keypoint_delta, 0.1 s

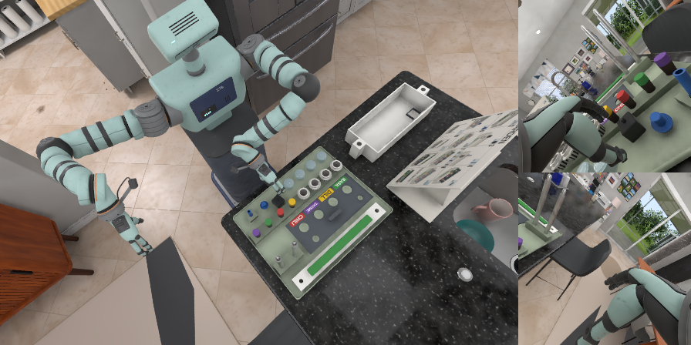R -436 715 150, 0 100 0, 44 0 -90, 81, tips 13 -10 103, 18 89 104, 3 90 105. L -65 916 358, 22 95 -20, -70 30 65, 55, tips 13 -5 105, 20 -73 105, 5 -73 105. Base. Camera 1904, -12 90 42, 99 13 0

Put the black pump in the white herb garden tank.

R500500500 L505502478497500502504498497t500500500i500501500m500500500 B500500500
